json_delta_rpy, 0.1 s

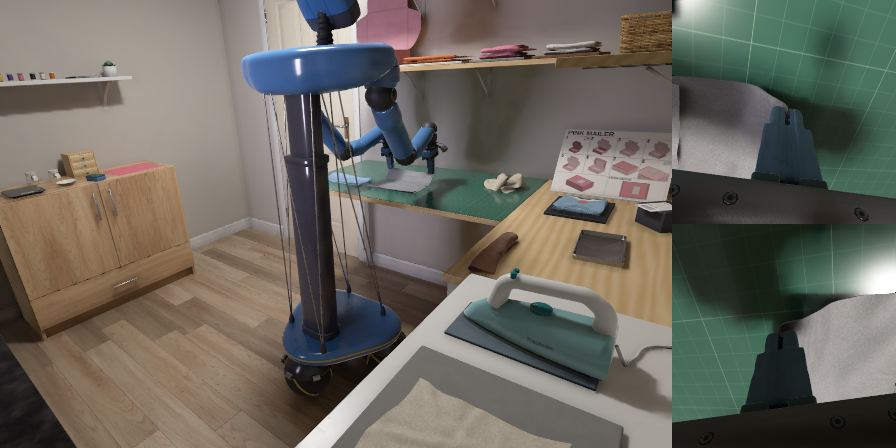R 667 -125 865, 16 0 -99, -99 -4 -16, 2. L 654 118 866, 16 1 -99, 99 4 16, 2. Base. Camera -1202 -1094 1380, 70 62 -36, 65 -76 -6

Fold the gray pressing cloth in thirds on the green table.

{"right": {"position": {"x": -9.2, "y": -0.9, "z": 8.3}, "rotation": {"roll": 0.0, "pitch": -1.9, "yaw": 0.0}, "grip": 0.00}, "left": {"position": {"x": -9.8, "y": -0.1, "z": 8.0}, "rotation": {"roll": -0.2, "pitch": -1.9, "yaw": 0.0}, "grip": 0.03}}
